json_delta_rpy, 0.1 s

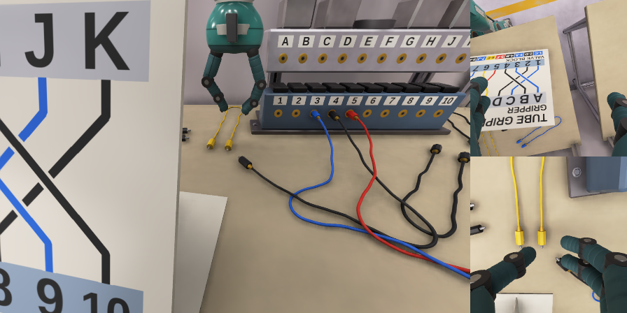R 524 1 95, -1 -1 -100, -8 -100 1, 27, tips 0 -23 145, 12 21 147, -12 21 147. L 266 449 370, -1 1 -100, 30 95 1, 126, tips 0 75 145, 12 -74 147, -12 -74 147. Base. Head 0 36. Camera 196 0 202, 81 0 -58, 0 -100 0

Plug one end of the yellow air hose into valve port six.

{"right": {"position": {"x": -0.1, "y": 2.9, "z": -9.3}, "rotation": {"roll": -0.1, "pitch": 0.1, "yaw": -2.0}}}
